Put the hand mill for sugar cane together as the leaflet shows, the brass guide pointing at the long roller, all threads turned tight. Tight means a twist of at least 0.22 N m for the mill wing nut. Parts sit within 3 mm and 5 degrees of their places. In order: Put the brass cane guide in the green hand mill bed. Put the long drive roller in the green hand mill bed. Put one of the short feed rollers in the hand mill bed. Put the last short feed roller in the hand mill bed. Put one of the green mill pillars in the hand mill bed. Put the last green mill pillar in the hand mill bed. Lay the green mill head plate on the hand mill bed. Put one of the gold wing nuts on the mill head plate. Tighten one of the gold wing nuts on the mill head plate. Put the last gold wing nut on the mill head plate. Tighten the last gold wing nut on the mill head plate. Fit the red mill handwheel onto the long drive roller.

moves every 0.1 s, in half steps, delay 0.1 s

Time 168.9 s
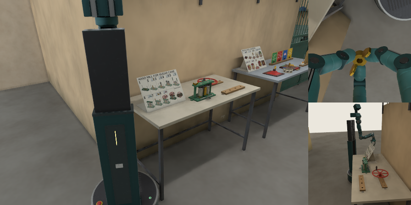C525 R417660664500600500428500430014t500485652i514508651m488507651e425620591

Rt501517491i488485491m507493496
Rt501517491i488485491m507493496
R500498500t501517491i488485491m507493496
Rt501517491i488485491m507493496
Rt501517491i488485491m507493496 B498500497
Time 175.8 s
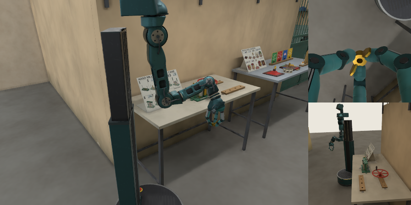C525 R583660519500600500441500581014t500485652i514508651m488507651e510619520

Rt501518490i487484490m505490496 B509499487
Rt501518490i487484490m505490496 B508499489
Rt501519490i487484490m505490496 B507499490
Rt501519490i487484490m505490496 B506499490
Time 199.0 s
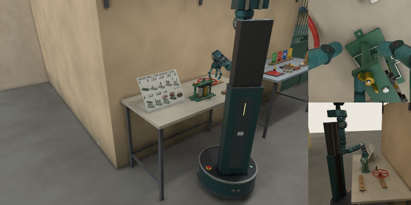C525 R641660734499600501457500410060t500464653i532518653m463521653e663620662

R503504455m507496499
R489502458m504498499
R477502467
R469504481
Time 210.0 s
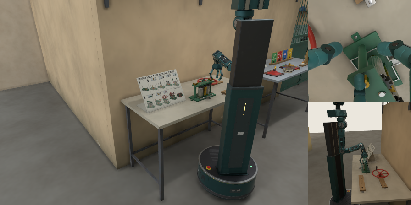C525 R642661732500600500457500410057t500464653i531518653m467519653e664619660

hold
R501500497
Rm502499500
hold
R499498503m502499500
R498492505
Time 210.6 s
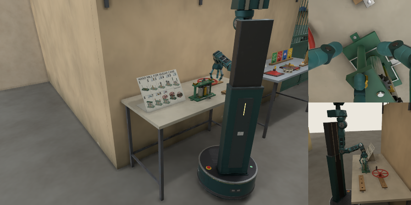C525 R642661732500600500456500410056t500464653i531518653m468518652e665619659

R499474503
R498460501m500500499
R487470493m499500500
R475490484
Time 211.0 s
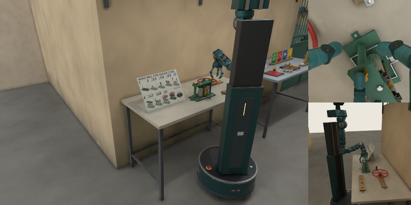C525 R642656732500600500457500410055t500464653i531518653m470518652e664619661

R472498479
R475500479
R479500482
R482500487
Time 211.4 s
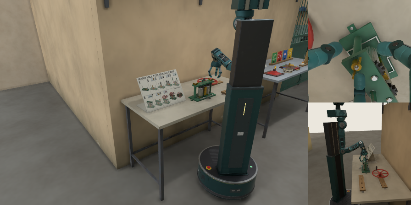C525 R637654728500600500457500410056t500464653i531518653m469518652e665619661

R489500492
hold
hold
hold
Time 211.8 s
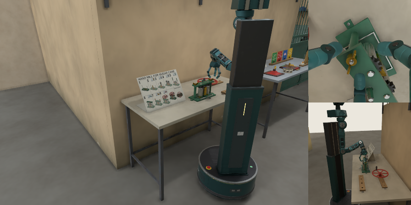C525 R635655726500600500457500410056t500464653i531518653m469518652e665619662

R500512500
R499524503
R497530504
R496526505
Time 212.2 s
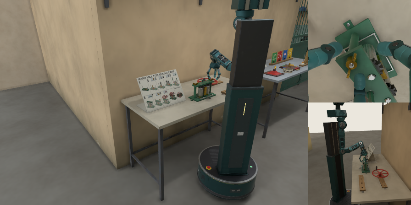C525 R634658727500600500457500410056t500464653i531518653m469518652e665619661

R493516508
R493506515
R494500519
R497500520
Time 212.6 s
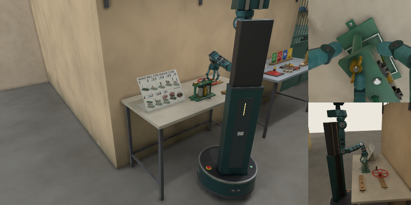C525 R633661729500600500457500410056t500464653i531518653m469518652e664619662

R500500521
R504500520
R506500515
hold
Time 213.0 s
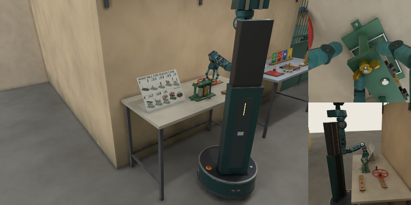C525 R633661733500600500457500410057t500464653i531518653m468519653e662620665

R501500502
hold
Rm502499500
R506500506
R511500512m503498500
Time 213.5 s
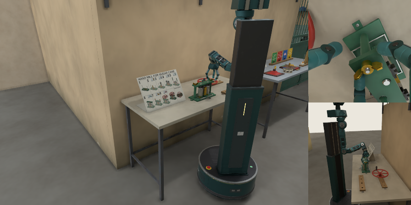C525 R633661733500600500457500410057t500464653i531518653m467519653e662620665

R516500512
R517500511
R513500507m505497499
Rm507496498
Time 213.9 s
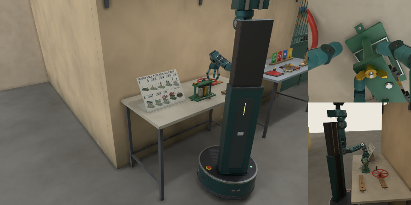C525 R636661735500600500457500410059t500464653i531518653m464521654e662620665

Rm509495498
Rm510494497
hold
Rm511494497
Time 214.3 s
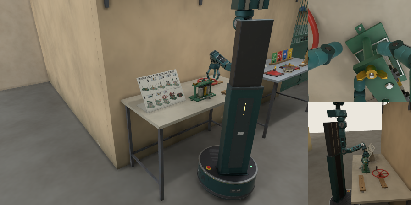C525 R636661735500600500457500410059t500464653i531518653m465520653e662620665

R511500503m511494497
R517500502m512493497
R521500500
R522500499m513492496
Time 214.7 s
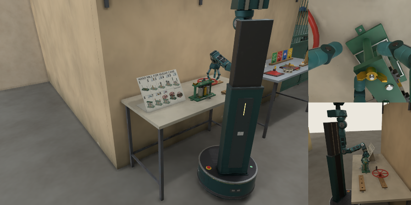C525 R637661735500600500457500410059t500464653i531518653m464521653e662620665

Rm515491496
hold
Rm519489495
Rm520489495
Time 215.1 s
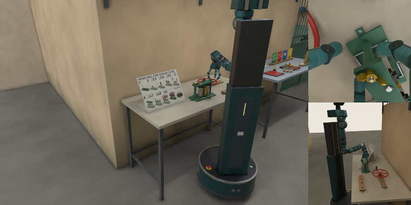C525 R638661736499600500457500410061t500464653i531518653m462522653e663620664

R512500498m521488494
R518500495m522487494
R521500493m522487493
R521500493m524486493
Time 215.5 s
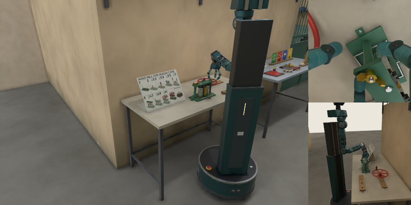C525 R639661735499600500457500410061t500464653i531518653m463522653e663620663

Rm525486492
R517500493m526485492
Rm527484491
R516500496m528484490
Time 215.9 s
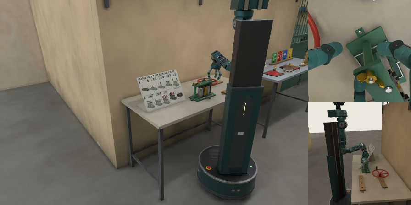C525 R639661735499600501456500410060t500464653i531518653m463522653e663620663

R509498504m529484490
R502496512m529483489
R505496513m529484489
Rm525485489
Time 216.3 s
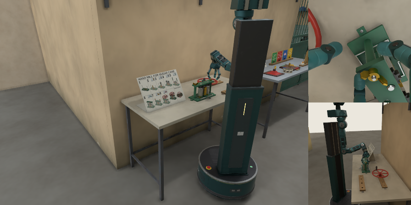C525 R637660737499600500457500410055t500464653i531518653m469518652e662620665

hold
hold
Rm492505504
R496500497m480511509
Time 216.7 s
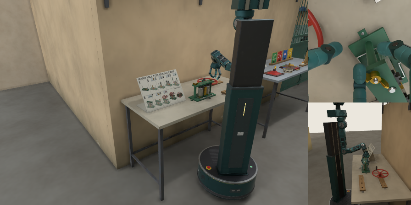C525 R639660737500600500456500410038t500464653i531518653m491505643e662620665

R496496500m480512508
R496486502m486508504
R497478499m487508504
R498472496m489506503
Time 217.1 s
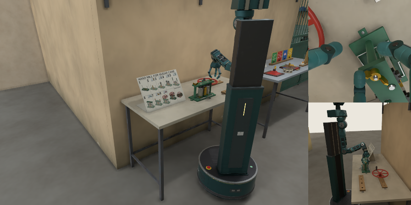C525 R639658738500600500456500410052t500464653i531518653m473515651e661620666

R499474498m492505502
Rm499500500
Rm503498499
hold
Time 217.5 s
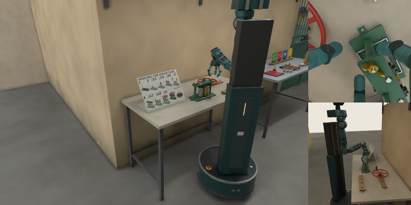C525 R639654737500600500457500410058t500464653i531518653m465520653e661620667

R503500501
R495506496
R484518491
R483528489
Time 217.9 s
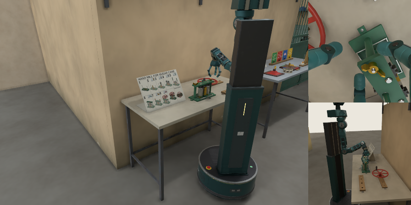C525 R638655737500600500457500410056t500464653i531518653m468519653e661620667

R492530493
R503524496
R512512500
R516502500
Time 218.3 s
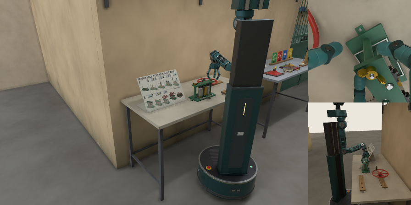C525 R637661735500600500457500410056t500464653i531518653m468519653e662620665

R517500498
R517500493m503498499
R516500491m506496499
R514502492m509495499
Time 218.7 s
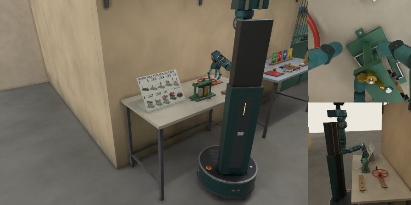C525 R639661735499600500456500410061t500464653i531518653m461522653e663620663

Rm511493498
Rm513492498
R510502492m515491497
Rm517490496
R508502493m518490496
R503502496m519489495
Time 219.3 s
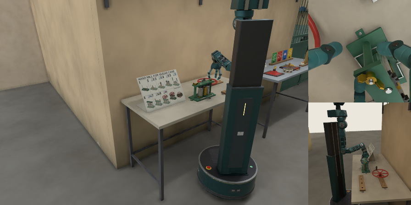C525 R640661735499600501456500410062t500464653i531518653m461523653e663620663

R499500498m520488495
R496500500m520489495
R494500501m519489495
R493498499
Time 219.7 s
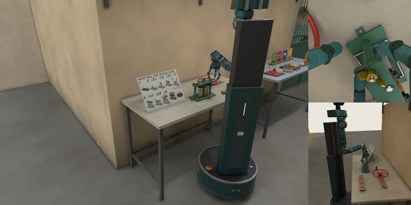C525 R637661736500600500456500410056t500464653i531518653m468518653e662620664

R496492500m515491495
R498482501m512493495
R500472500
R504470498m508495496
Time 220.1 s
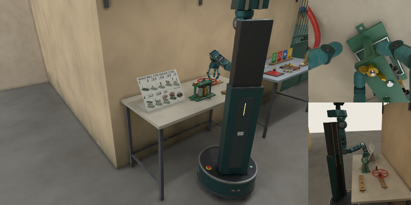C525 R636659736500600500457500410051t500464653i531518653m474515651e662620665

R504476498m505497498
Rm497502501
Rm490506504
Rm489506504
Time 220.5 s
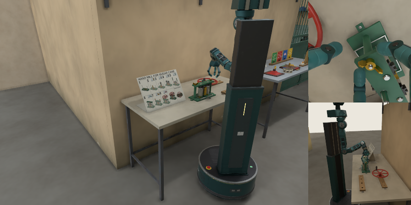C525 R636655735500600500457500410048t500464653i531518653m478512649e661620667

hold
R498490508506504503500t500498500i502501500m494503501
R491472521521512509500
R484470538534520516500
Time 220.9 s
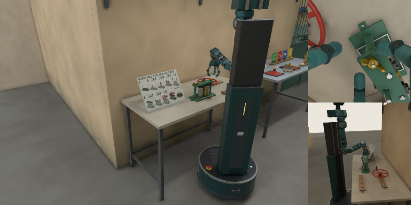C525 R636653737498600504454503411057t500463653i532519653m469518653e661620667

R475484555543526520500
R469496565546528525500
R470500566545526528500
R478500551534518520500
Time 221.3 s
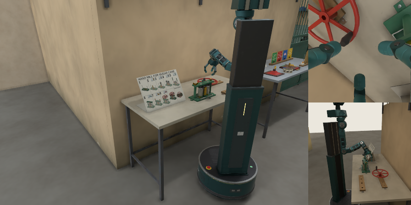C525 R630650750486592535437519425060t500462653i533519653m467519653e662620665

R490498524516508509500
R498498505
hold
hold
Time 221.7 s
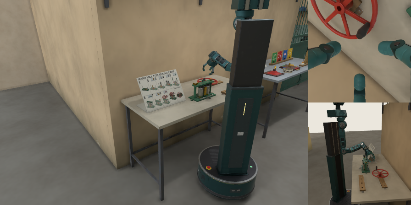C525 R627650755482587546431523431060t500462653i533519653m467519653e663620664

hold
hold
B509500490
B523499475
R501502506 B534499463
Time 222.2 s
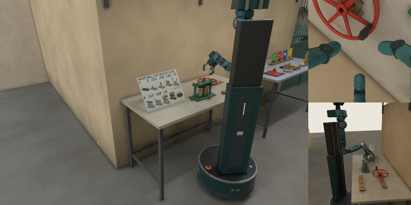C525 R630649757483587547430523433060t500462653i533519653m467519653e663620665

R503506514498502501500 B533499465
B522500477
hold
R498492483
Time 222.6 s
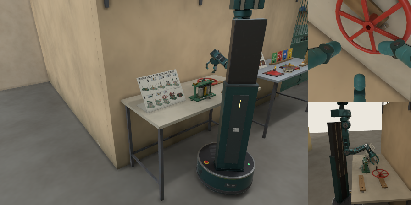C525 R640651775487587547423522439060t500462653i533519653m467519653e665620678

hold
hold
R499504507500498500500
hold
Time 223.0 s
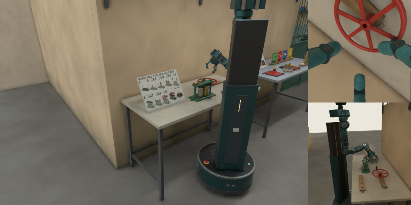C525 R640649771487586549424523440060t500462653i533519653m467519653e665620678

hold
hold
hold
hold
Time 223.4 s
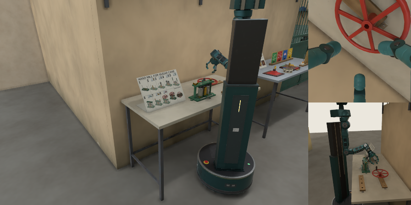C525 R640650772487587548424523439060t500462653i533519653m467519653e665620677

R495532521482510501500
R489564542463518500500
R485576552452524496500
R484578550451526495500
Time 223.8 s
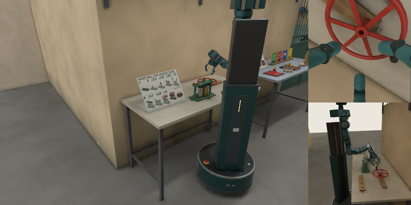C525 R638659777491594534419513443060t500462653i533519653m467519653e661619686

R486568542456526494500
R489558534464522492500
R493546524471516493500
R498526513485508497500
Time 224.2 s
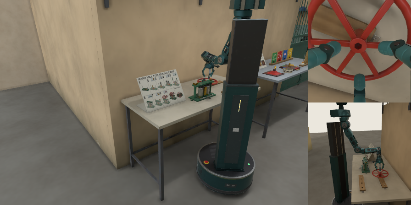C525 R635673785499600505410501456060t500462653i533519653m467519653e649612712

hold
R501500497500500500500
hold
R500506500
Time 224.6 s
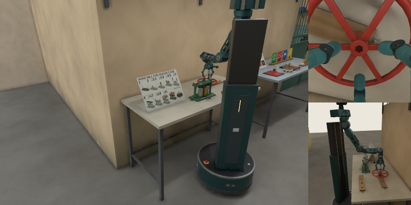C525 R635675786500600500409500458060t500462653i533519653m467519653e646609718

R499528503
R499544503
R501540502500502500500
R500532500
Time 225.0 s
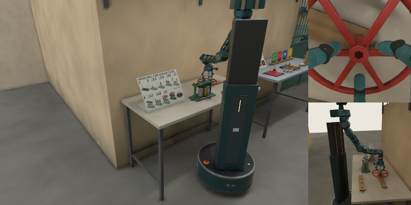C525 R635682786500600500409500458060t500462653i533519653m467519653e646608720

R500526500
R500520500
hold
hold
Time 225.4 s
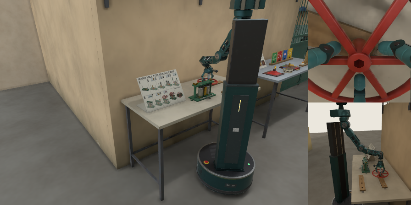C525 R635687786500600500409500459060t500462653i533519653m467519653e645606722

hold
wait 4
R501500502
hold
hold
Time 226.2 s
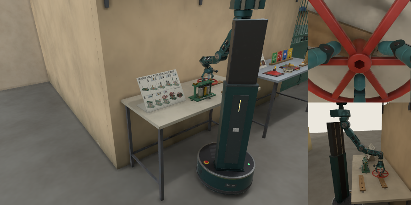C525 R635687786500600500409500459060t500462653i533519653m467519653e645606722

hold
Rt500504500i496498500m504498500
Rt500510500i492495500m509495500
Rt500512500i489494500m511494500
Rt500512500i489494500m510494500
Rt500505498i493496497m507496497
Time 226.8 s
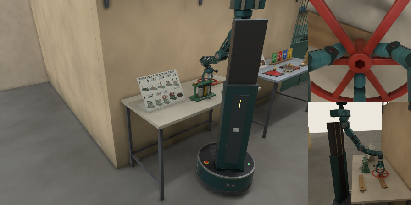C525 R636687786500600500409500459043t500471653i526515653m474515653e645606722

Rt500514494i483490491m518490491
Rt500523488i473484483m528484482
Rt500525487i470483481m531482480
R500494500
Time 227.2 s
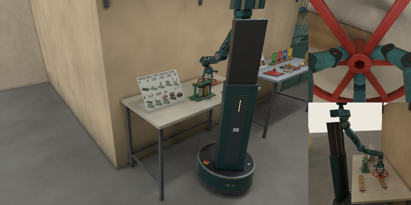C525 R635687786500600500409500459031t500476652i521512651m479512651e645606722

R500484500m529483481
R500474500
R500468500
R500462500
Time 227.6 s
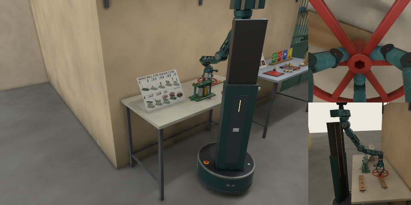C525 R636684786500600500409500459030t500477651i520512651m480512651e645607721

R500460500
R500466500
R500480500
hold
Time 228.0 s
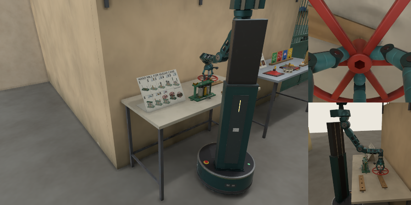C525 R636677786500600500409500459030t500477651i520512651m480512651e646608719

hold
R486498492503518510500
R473500483506536519500
R467502477505544522500
